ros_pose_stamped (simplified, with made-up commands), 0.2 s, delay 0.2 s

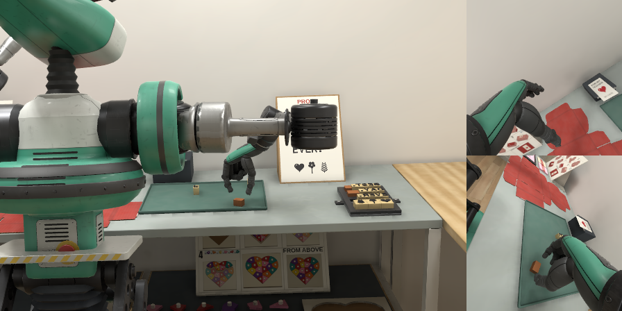R 406 -354 52, 2 0 -100, 45 89 1, 24, tips 15 20 125, 15 74 125, 6 43 74, -10 40 66, -22 40 60. L 587 51 401, 0 0 -100, -100 0 0, 96, tips 15 12 123, 21 -106 124, 4 -106 125, -13 -107 122, -28 -104 102. Base. Camera -1196 -367 551, 97 2 -25, 1 -100 -4
right_pose: {position: {x: 0.4056, y: -0.3541, z: 0.0518}, orientation: {x: 0.231, y: 0.973, z: 0.002, w: 0.009}}
right_gripper: {position: 0.0237}
right_thumb: {thumb_x: 0.0150, thumb_y: 0.0198, thumb_z: 0.1246}
right_index: {index_x: 0.0151, index_y: 0.0738, index_z: 0.1254}
right_middle: {middle_x: 0.0062, middle_y: 0.0432, middle_z: 0.0742}
right_ring: {ring_x: -0.0100, ring_y: 0.0401, ring_z: 0.0661}
right_little: {little_x: -0.0216, little_y: 0.0395, little_z: 0.0597}
left_pose: {position: {x: 0.5872, y: 0.0506, z: 0.4009}, orientation: {x: 0.707, y: -0.707, z: 0.002, w: 0.001}}
left_gripper: {position: 0.0960}
left_thumb: {thumb_x: 0.0151, thumb_y: 0.0120, thumb_z: 0.1231}
left_index: {index_x: 0.0211, index_y: -0.1057, index_z: 0.1242}
left_middle: {middle_x: 0.0040, middle_y: -0.1062, middle_z: 0.1253}
left_ring: {ring_x: -0.0125, ring_y: -0.1069, ring_z: 0.1216}
left_little: {little_x: -0.0281, little_y: -0.1044, little_z: 0.1022}
base: {forward: 0.0000, left: 0.0000, turn_left: 0.000}

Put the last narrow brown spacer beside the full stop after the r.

right_pose: {position: {x: 0.4058, y: -0.3522, z: 0.0484}, orientation: {x: 0.227, y: 0.974, z: 0.002, w: 0.009}}
right_gripper: {position: 0.0240}
right_thumb: {thumb_x: 0.0151, thumb_y: 0.0196, thumb_z: 0.1246}
right_index: {index_x: 0.0150, index_y: 0.0742, index_z: 0.1251}
right_middle: {middle_x: 0.0061, middle_y: 0.0432, middle_z: 0.0743}
right_ring: {ring_x: -0.0100, ring_y: 0.0402, ring_z: 0.0662}
right_little: {little_x: -0.0216, little_y: 0.0397, little_z: 0.0594}
left_pose: {position: {x: 0.5869, y: 0.0506, z: 0.4010}, orientation: {x: 0.707, y: -0.707, z: 0.002, w: 0.001}}
